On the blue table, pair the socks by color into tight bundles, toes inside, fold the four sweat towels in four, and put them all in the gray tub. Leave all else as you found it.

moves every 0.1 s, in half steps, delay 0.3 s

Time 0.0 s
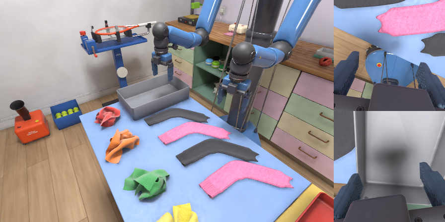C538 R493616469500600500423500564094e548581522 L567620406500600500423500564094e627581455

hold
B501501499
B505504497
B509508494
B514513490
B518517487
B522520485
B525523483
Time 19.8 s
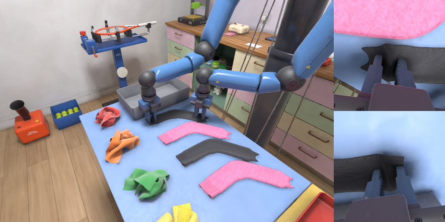C538 R478653424499600500417499444024e545582466 L539653428499600500410499544024e615586403

hold
hold
L501504499500500500509
hold
R501508501500500500494 L501506499500500500497
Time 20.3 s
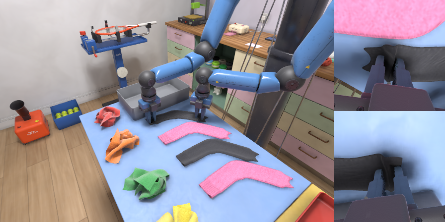C538 R478653424499600500417499444018e545582466 L539653428500600500410500544016e614586403

hold
hold
hold
L501506499500500497497
R501506501
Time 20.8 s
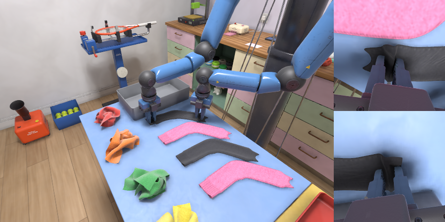C538 R478653424499600500417499444012e545582466 L539653428499600500410499544013e615586403

R501506501501500499496 L500506500500500500497
R501508501 L503506500500500500500
R501508501501500499497 L503504500500500500503
hold
L501506499500500497495
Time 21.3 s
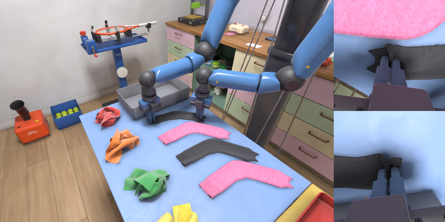C538 R478653424499600500417499444008e545582466 L539653428499600500410499544005e615586403

hold
R500506500
R500506500500500500490
hold
R501508501
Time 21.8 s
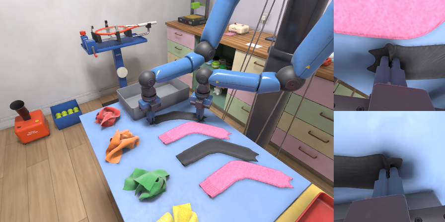C538 R478653424499600500417500444004e545582466 L539653428500600500410500544002e614586403

hold
R501506501
L503508500
hold
L503506500
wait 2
R503488500 L503488497
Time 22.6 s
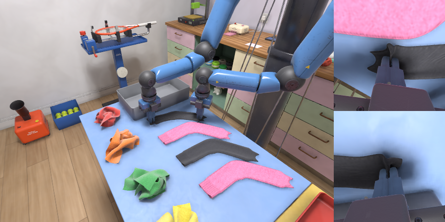C538 R478653424499600500417499445003e545582466 L539653428499600500410500544002e614586403

R506468497500498497500 L503468494
R504450493 L501450493
R505442491 L505444491
R510444490 L507446490
R513450490 L508452489
R515462481 L511462483
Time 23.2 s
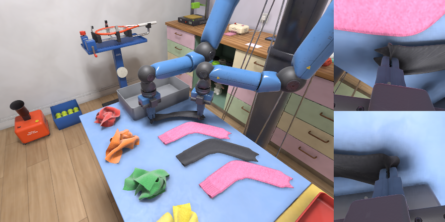C538 R479643423500600500417500444003e546582466 L539643427500600500410500544002e616587402

R519472474 L516470474
R528476463 L526474461
R536476451 L536478451
R540480444 L541482445
R543482441 L544484443
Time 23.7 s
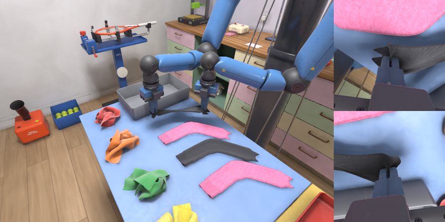C538 R485632415500600500417500444003e548582464 L545632419500600500410500544002e620588400

R543488444 L544488443
R540494447 L541494445
R540500450 L540500450
R539502451 L539504451
R542506451 L542506451
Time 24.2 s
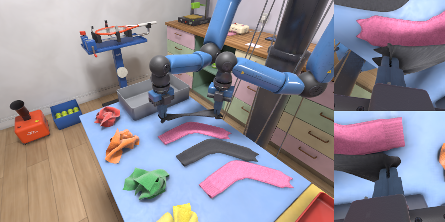C538 R496629401500600500417500444003e550581458 L556628404500600500410500544002e633589396

R543508450 L543508450
R543510453 L542512451
R542512454 L540512455
R537510458 L539512460
R533508463 L535510461
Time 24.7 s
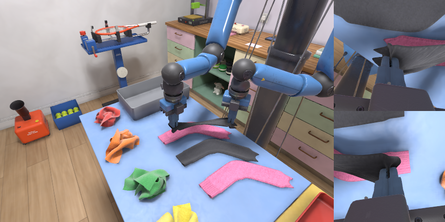C538 R509631386500600500417500444003e553580452 L568631389500600500410500544002e645589397

R528510468 L529508467
R524508476 L524506476
R512502487 L512504487
R504500496
hold
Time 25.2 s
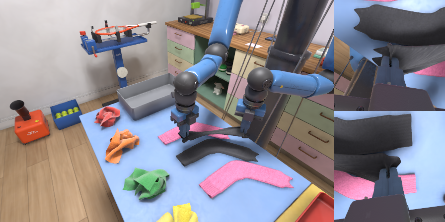C538 R516633377500600500417500444003e555578447 L576633381500600500410500544002e653587400

hold
L500500500
hold
R500500500 L501502499
R499508496 L501508496
R498516490 L501514493
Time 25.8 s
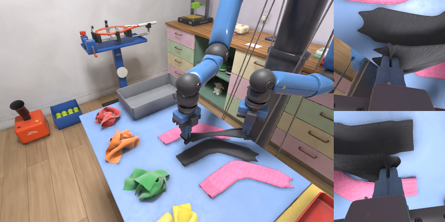C538 R517633377500600500417500444003e555578447 L576633380500600500410500544002e653587400

R500520486 L501520487
R498524484 L501524484
R498526484 L501526484
R501526484 L503526486
R503526486 L501526487
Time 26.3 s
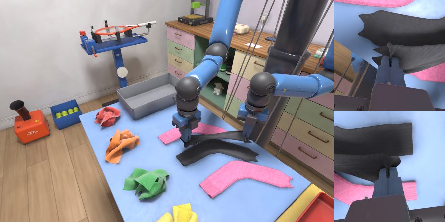C538 R516638374501600500417501444003e554577445 L577638378500600500410500544002e653587401

R504524487 L498526487
R507524487 L496526487
R508526489 L494524489
R508524489 L493524487
R510524490 L493524487
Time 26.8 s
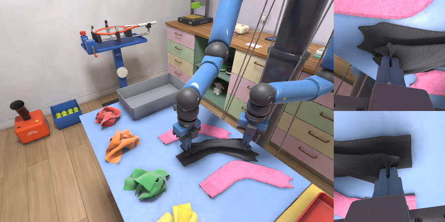C538 R517645371500600500417500444003e553574441 L577645374500600500410500544002e651588402

R510520493 L493522490
R506516494 L494516494
R503508497 L497508497
hold
hold
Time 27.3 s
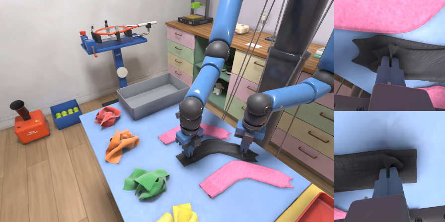C538 R519652368500600500417500444003e553572437 L575652371500600500410500544002e648588401

hold
hold
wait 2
R497500497500500500510 L504500499500500500510
R494500494500500500515 L506500497500500500515
R491500495 L507502496
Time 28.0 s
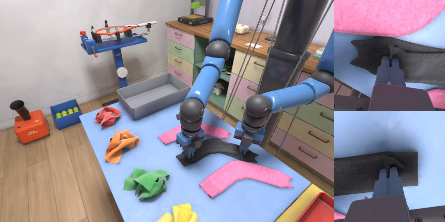C538 R520652368500600500417500444003e553572437 L575652371500600500410500544002e648588401

R491502495500500500525 L507502496500500500522
R491502495 L507500496
R493500493500500500507 L508500497
R491500495
R493502496
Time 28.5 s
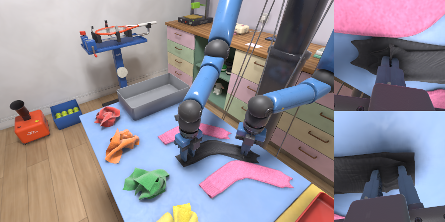C538 R518652366500600500417500444028e551570435 L576652370500600500410500544002e649588402

R496500496
R499500499
hold
hold
L501500499
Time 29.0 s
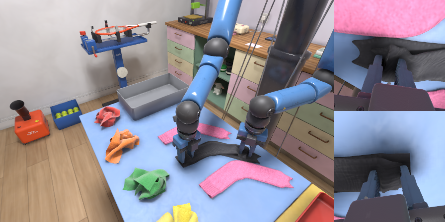C538 R516652365500600500417500444035e550568433 L577652370500600500410500544024e650588402

hold
hold
hold
R500480500500500500503 L500492500500500500503
R499462501500500500504 L500484500500500500505
R497454506 L500484500
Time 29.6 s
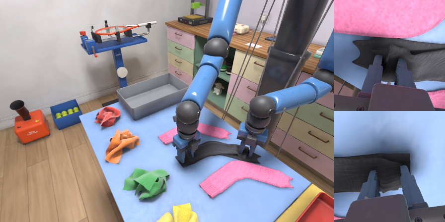C538 R516652365501600500417500444035e550568433 L577652370500600500410500544024e650588402

R493456519 L504488499500500500508
R484460543 L510492496
R474464567 L514494494500500500503
R470468583 L514496494
R472472590 L511496494
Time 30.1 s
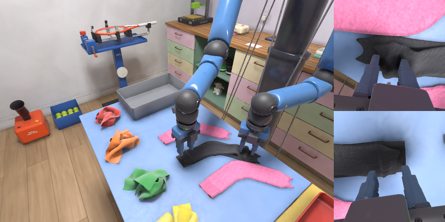C538 R514640372500600500417500444039e551574440 L579648369500600500410500544035e651588403

R482478582 L506498497
R493482574 L503502500
R501486571 L501506499
R508488569 L500508500
R510490559 L500506500
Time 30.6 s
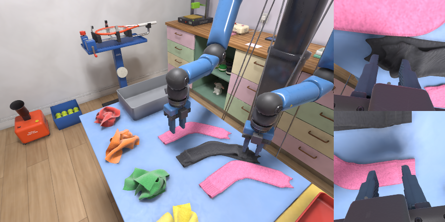C538 R509633394500600499417500444039e555582457 L581648368500600500410500544035e652587404

R508492549 L500504500
R505496527
R502500507
R500500500
hold
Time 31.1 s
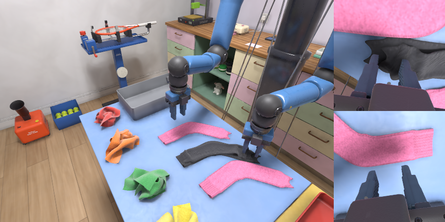C538 R510631407500600500417500444039e560586467 L581650368500600500410500544035e652587404

hold
L501506501
L501510501
L500510500
L500506500
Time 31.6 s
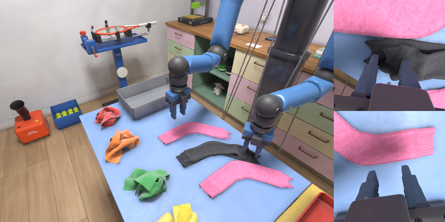C538 R510631407500600500417500444039e560586467 L581651368500600500410500544035e652587404

L500504500
L500504500
L500504500
hold
L500504500
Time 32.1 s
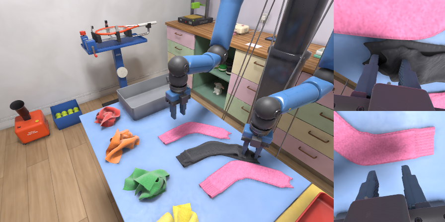C538 R510631407500600500417500444039e560586467 L581652368500600500410500544035e652587404

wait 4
L500504500500500500496
L499504501
L496504501499500499490
L496504501
L497504503501500499496
L497504503
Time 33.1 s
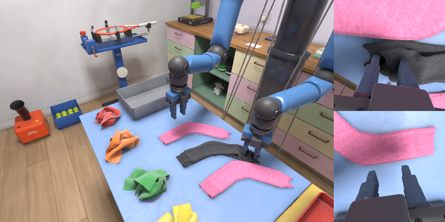C538 R510631407500600500417500444039e560586467 L580652368500600500410500544025e652587404

L497504500500500500494
L496504501
L497504503499500499495
L497504503
L497506503501500499497
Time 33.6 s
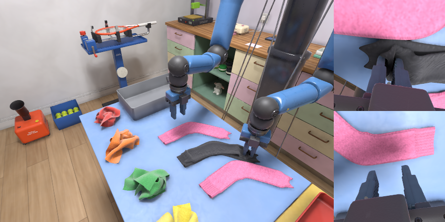C538 R510631407500600500417500444039e560586467 L579652369500600500410500544010e651588403

L496506501
L497504503500500500495
L497504503
L496504501
hold
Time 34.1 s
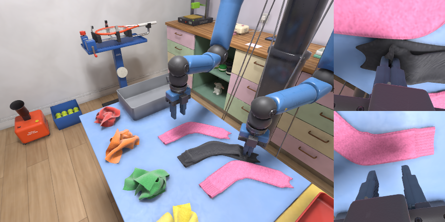C538 R511631407500600500417500444039e560586467 L578652369500600500410500544003e650588403

hold
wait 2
L499496501497500494500
L497490500494498489500
L494486500494498486500
L494482500494500483500
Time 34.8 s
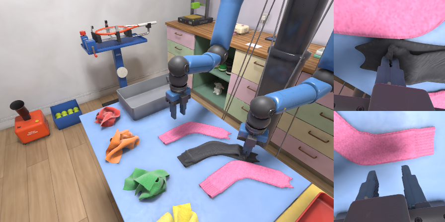C538 R511631407500600500417500444039e560586467 L577652370502600499410502544003e649588402

L493482502493500482500
L492484503490500482500
L492486503490500482500
L489486503491500480500
L489490503493500482500
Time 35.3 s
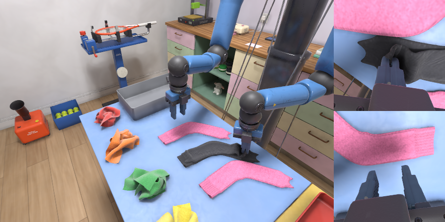C538 R510631407500600500417500444039e560586467 L575647370517598491412519543002e642589398

L492492503494500486500
L496496501497500492500
hold
hold
L500498500
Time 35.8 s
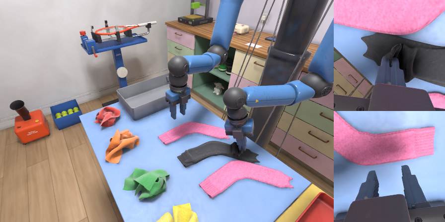C538 R510631407500600500417500444039e560586467 L573645371531594485415534541002e633589395

hold
L500496500500500503500
L501486499502500507500
L500478497503500508500
L500478497504500510500
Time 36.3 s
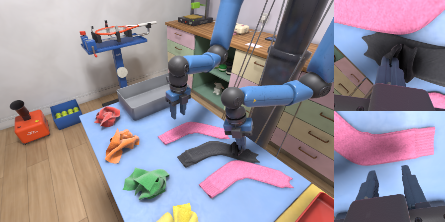C538 R510631407500600500417500444039e560586467 L573645371530594486415534541002e634589395

L497484500503500508500
L487492504
L479498510
L473504513
L473508513
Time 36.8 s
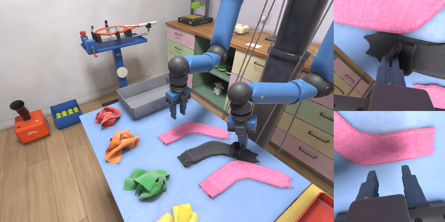C538 R511631407500600500417500444039e560586467 L572640370523597488413526542002e636589396

L478510512
L483516509500500497500
L486520506499500496500
L487522504497500494500
L490520504
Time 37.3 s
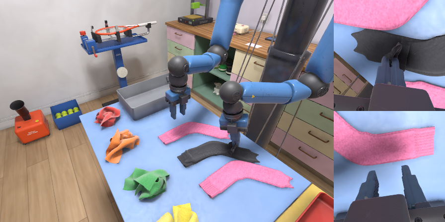C538 R510631407500600500417500444039e560586467 L565643374524596488413527542002e630589395

L493514504499500499500
L499506501499500499500
hold
hold
L499504501
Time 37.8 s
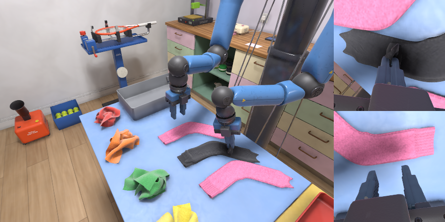C538 R510631407500600500417500444039e560586467 L563647375527595486414531542002e626589394

L496508504500500500510
L496506504500500500504
L497504503501500499511
L497502503
L497500503500500500511
